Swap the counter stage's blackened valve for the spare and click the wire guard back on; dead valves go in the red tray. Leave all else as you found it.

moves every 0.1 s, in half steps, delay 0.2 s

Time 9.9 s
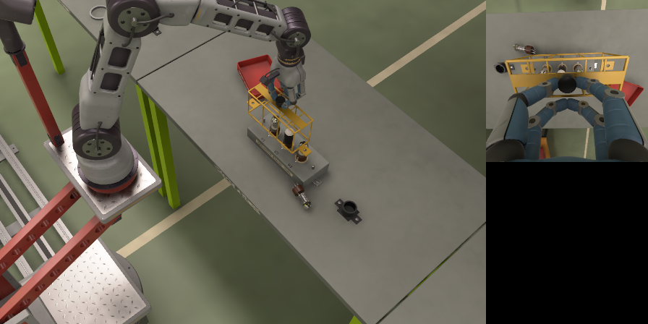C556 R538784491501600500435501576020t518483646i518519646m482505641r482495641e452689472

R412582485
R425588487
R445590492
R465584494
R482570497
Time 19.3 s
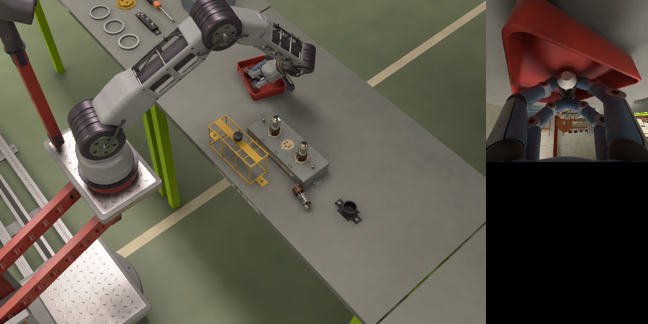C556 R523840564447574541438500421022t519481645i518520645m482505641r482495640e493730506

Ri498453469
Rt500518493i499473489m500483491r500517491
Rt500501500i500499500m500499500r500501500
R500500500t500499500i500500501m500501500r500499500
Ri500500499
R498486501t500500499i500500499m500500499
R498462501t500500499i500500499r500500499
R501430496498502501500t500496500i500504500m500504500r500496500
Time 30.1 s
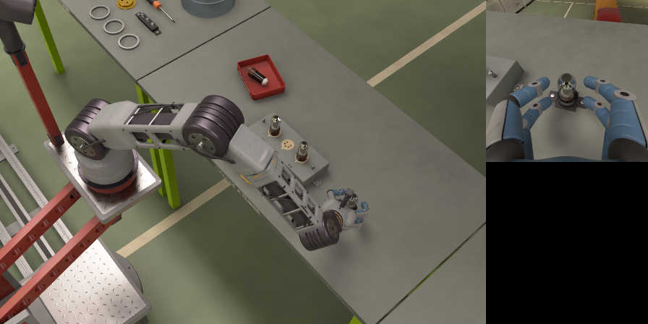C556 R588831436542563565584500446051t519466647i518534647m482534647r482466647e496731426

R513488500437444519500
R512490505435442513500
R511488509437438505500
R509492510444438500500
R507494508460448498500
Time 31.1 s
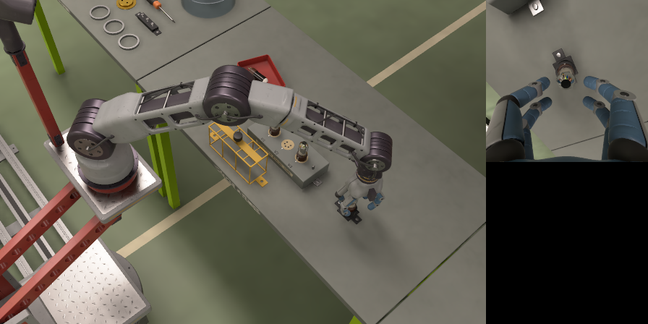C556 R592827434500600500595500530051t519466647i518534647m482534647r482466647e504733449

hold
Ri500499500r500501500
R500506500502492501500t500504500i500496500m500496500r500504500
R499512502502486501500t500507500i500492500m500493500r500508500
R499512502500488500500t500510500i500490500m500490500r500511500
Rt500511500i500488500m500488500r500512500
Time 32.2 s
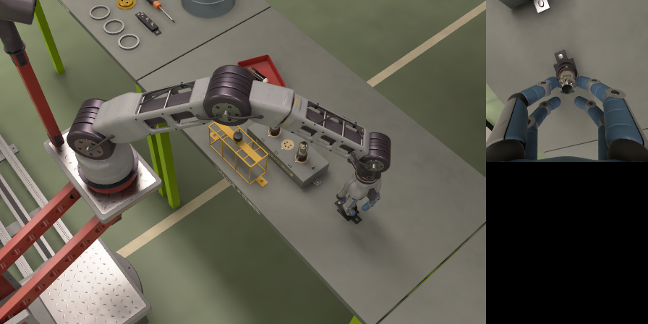C556 R592829435500600500593500538027t519479647i518522648m482519647r482482647e504733449

Rm500468478r500532477
Rt499535480i500452468m500469479r500530479
hold
R500494500t499534481
R500472500
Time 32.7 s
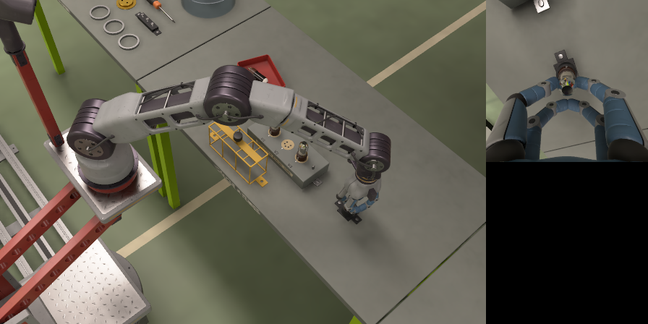C556 R592829435500600500593500538022t519481645i518520646m482506640r482496640e504733449

R497444505500496500500
R478428530500472500500
R457426559500444500500
R441430583500424500500
R436436592501416502500
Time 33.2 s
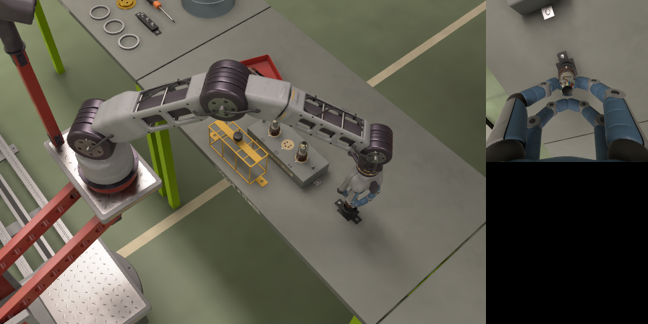C556 R590820437500600500590500544022t518482645i518520646m482506641r482496640e501728451

R431440598499410502500
R430444599498408501500
R428444601500406500500
R428446601501406502500
R426456602501404502500
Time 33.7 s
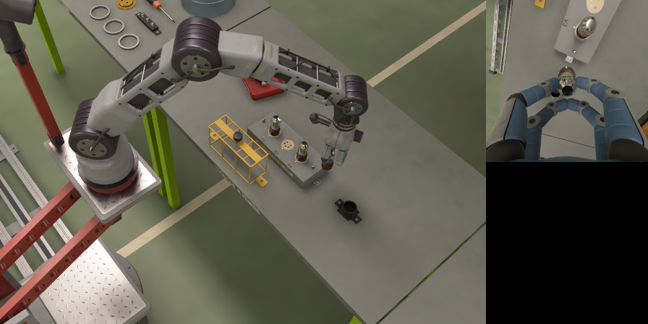C556 R575805458500600500542500591022t518482645i518520646m482506641r482496640e484708463

R428472599500406500500
R435510589500416500500
R447550574501430502500
R467584550501454502500
R483594526500476500500
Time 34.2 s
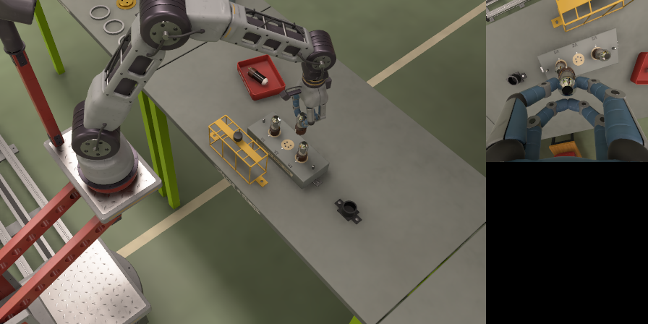C556 R555795486501600500454500589022t518482645i518520646m482506641r482496640e468696472

R495586510t501534481i499452467
R499564502500498500500i499452467
R500534500i499452467
R499512498i499452467
Ri499452467
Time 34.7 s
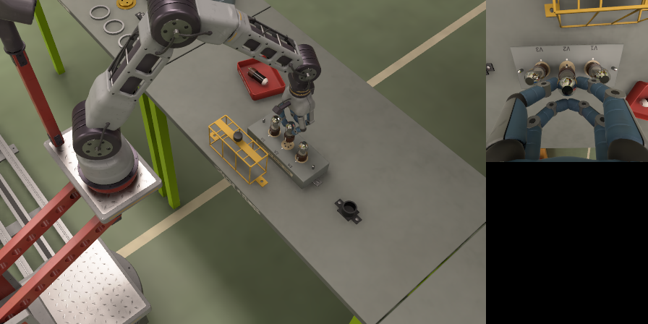C556 R550816493500600500435500576022t519482645i518520646m482506641r482496640e473700477

R500500500i499452467
Ri499452467
R500502500504498499500i499452467
R497506497506498498500i499452467
R497510497i499452467
R500512500502500499500i499452467
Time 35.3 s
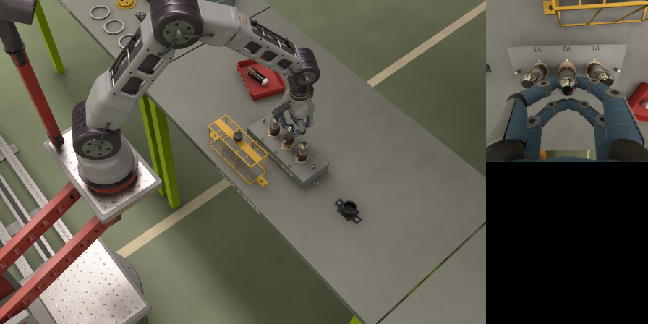C556 R550818493500600501435500576022t519482645i518520646m482506641r482496640e474700476

R501514502i499452467
R500512500i499452467
R500508500i499452467
Ri499452467
Ri499452467
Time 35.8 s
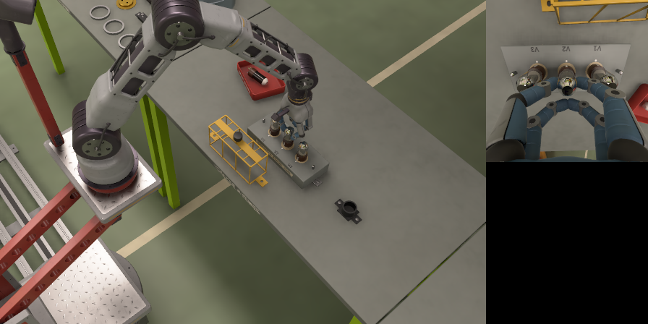C556 R550821493501600503434498576022t519482645i518520646m482506641r482496640e474701476

Ri499452467
R500502500i499452467
R500512500i499452467
R500522500i499452467
R500524500i499452467
R500528500t500534482i499452468
R498528501
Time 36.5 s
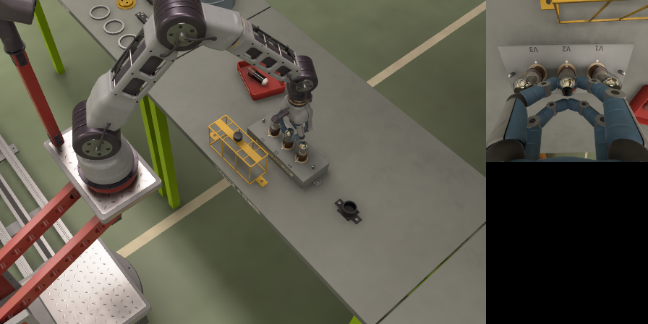C556 R550822492501600503435498576022t519482645i518520646m482506641r482496640e475702476

hold
R498520501
R498512499
R498504499
R498498499
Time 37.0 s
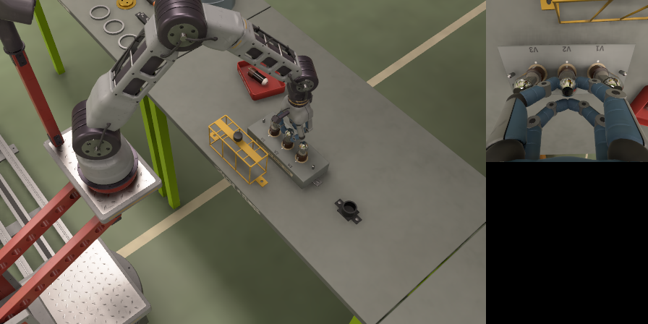C556 R550823493501600502435499576022t519482645i518520645m482506641r482496640e476702477

R498498499
Rt499534481i500452469
hold
hold
R500498500t500519492i500472488m500483491r500517491
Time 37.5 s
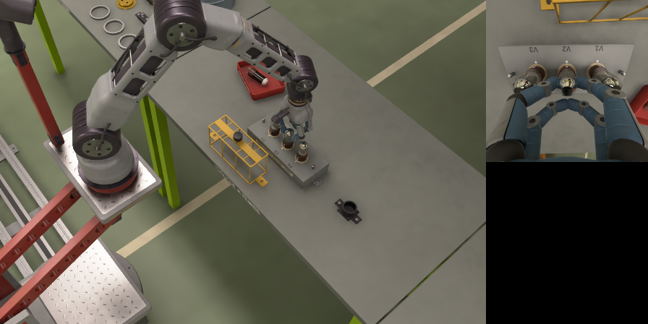C556 R550822493501600503434499576022t519482645i518520646m482506641r482496640e475702476

R500496500t501500500i500499500m500499500r500501500
Rt500499500i500499500m500501500r500499500
R500494500i500500499
R500474500t500500499i500500499m500500499r500500499
R493450498
R460440493t500496500i500504500m500504501r500496501
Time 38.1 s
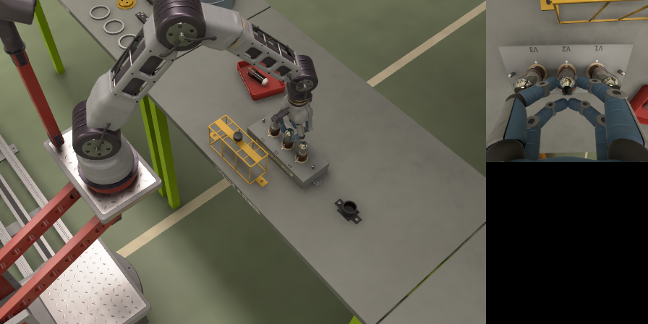C556 R550822493501600503435498576027t519479646i518522647m482508642r482494641e475702476

R423446488498500501500t500491501i500508500m500515503r500484503
R390460483t500487501i500512500m500521504r500477504
R379478480497500503500t500488501i500511501m500521504r500477504
R377494479t500493501i500506501m500515503
R386506482497502503500t500498500m500508501r500492501
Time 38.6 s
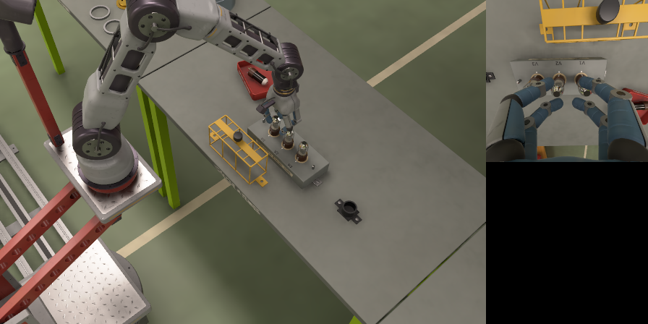C556 R539810491501600502435499576037t519473646i518527646m482516643r482486643e459692473

R419522487m500504500r500496501
R457534494498500501500
R484526496m500501500
R496510499
hold
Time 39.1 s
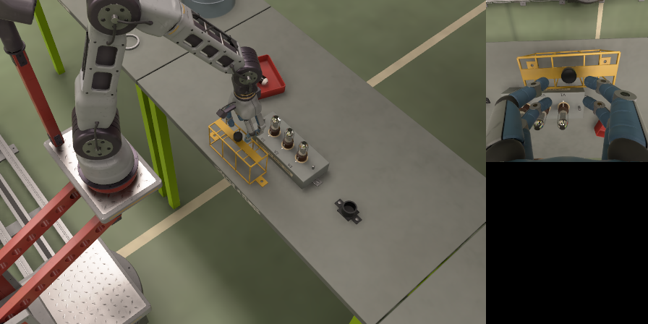C556 R512812486500600500435500576054t519465646i518535647m482534646r482466646e443686471

hold
R501518502501498502500t500501500i500498500m500498500r500502500
R501534504501496502500t500505500i500494500m500495500r500505500
R501528504t500508500i500491500m500492500r500509500
R499510502500498500500t500510500i500489500m500489500r500511500
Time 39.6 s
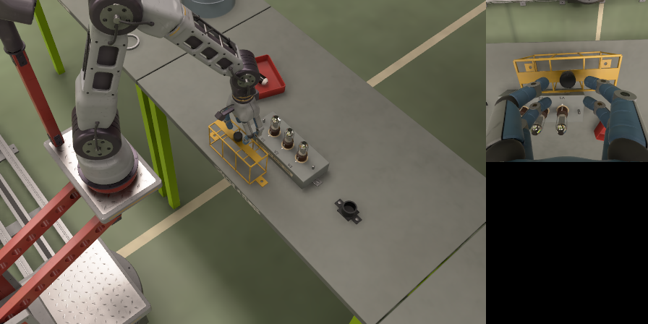C556 R511814486500600500435500576053t519465646i518534647m482535646r482466647e445686471

Rt500511500i500489500m500488500r500512500
R500500500t500511500i500488500m500488500r500512500
Rt500510500i500494500m500493500r500505500
Rt500499500i500499500m500495500r500505500
Rt500507498i500488496m500492497r500509497
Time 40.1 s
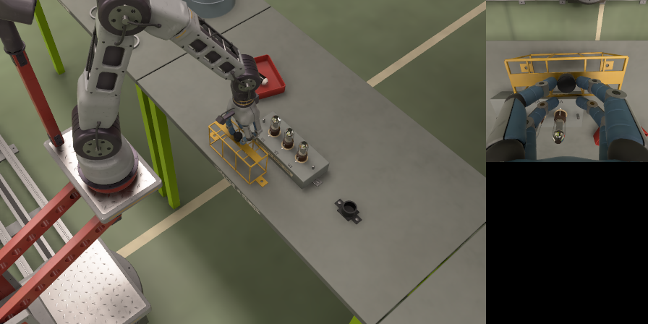C556 R511818487499600500433499575028t519478646i518522647m482522647r482478647e448687472

Rt500520491i500468485m500473487r500528487
Rt500533482i500454470m500460473r500541472
Rt500536479i500451465m500464473r500537472
R500494500i500451466r500534475
R502470501i500451465m500467476
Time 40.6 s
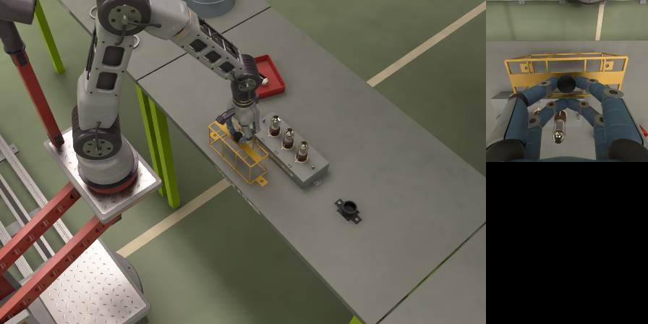C556 R511818487499600500433499575021t519481647i518518647m482506642r482495642e447687472

R509440502r500533475
R528412504
R550398508
R574398511500502500500
R592406514
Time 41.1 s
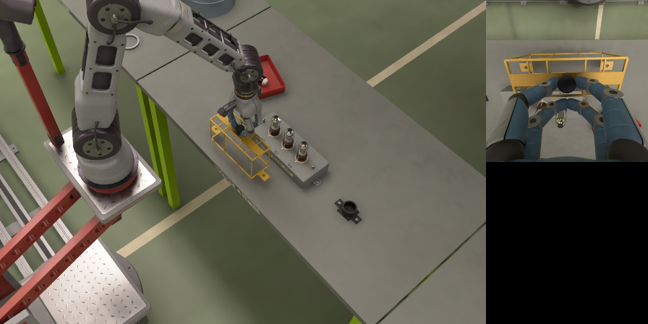C556 R514807487500600500433500575020t519482646i518518647m482505641r482496642e442685471

R605418516500502500500
R610432517500502500500
R605474516
R589518513500502500500
R555556508
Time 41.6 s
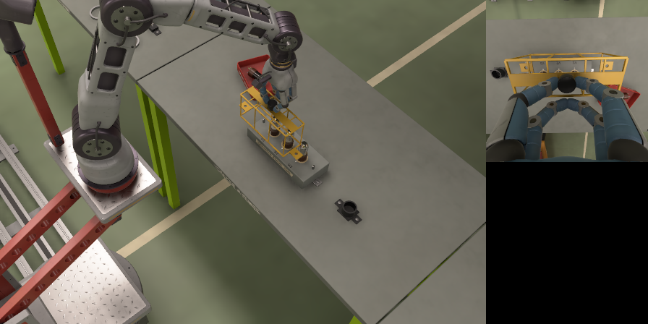C556 R538784491499600500435499576020t519482646i518518647m482505641r482496642e451688472

R520572502
R501572502
R498562501
R500536500
hold
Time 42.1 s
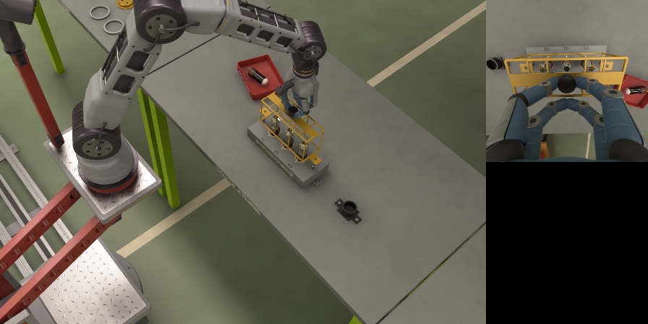C556 R550797493499600500435499576020t519482646i518518647m482505641r482496642e466695475

hold
hold
R498502501
R496506501500498500500
R496510501
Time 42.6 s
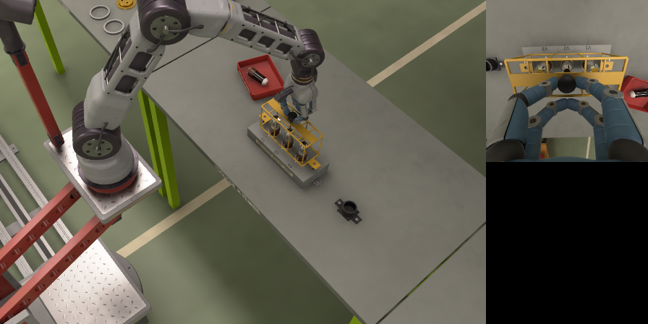C556 R550801493499600500435499576020t519482646i518518647m482505641r482496642e467696475

R498512501
R500512500
R500512500
hold
hold
